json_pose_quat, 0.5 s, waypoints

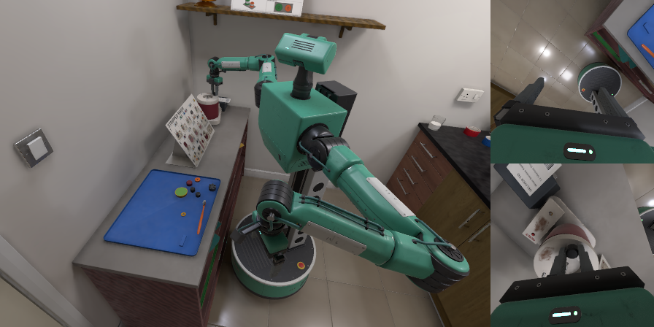R 162 -861 209, 0 0 -100, -58 82 0, 24. L 389 448 313, 0 0 -100, 0 -100 0, 110. Base. Camera 597 732 900, -32 -71 -63, -93 36 7
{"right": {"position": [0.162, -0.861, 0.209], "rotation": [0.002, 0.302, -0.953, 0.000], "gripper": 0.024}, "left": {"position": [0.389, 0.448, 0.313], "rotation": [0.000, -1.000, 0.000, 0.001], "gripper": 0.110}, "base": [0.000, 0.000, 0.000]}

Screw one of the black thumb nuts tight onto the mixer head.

{"right": {"rotation": [0.000, -0.246, -0.969, 0.002], "gripper": 0.000}, "left": {"position": [0.389, 0.448, 0.314]}}
